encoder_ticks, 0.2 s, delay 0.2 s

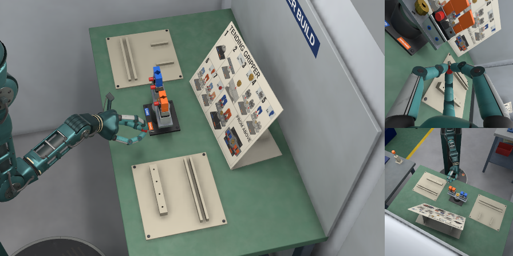R joints -10 -16 110 6 -42 76, 479 -6 117, 79 -44 -42, -24 -86 46, 8, tips 0 -11 151, 11 6 151, -11 7 151. Torso joints 820. Base. Camera -92 -925 1548, 39 46 -80, 78 -63 2
1932,1863,3305,2119,1568,2915,8,0,-11,151,11,6,151,-11,7,151,820,0,0,2048

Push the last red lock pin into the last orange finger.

1777,1921,3105,1593,1755,3243,8,0,8,140,-12,-7,134,12,-7,134,820,0,0,2048
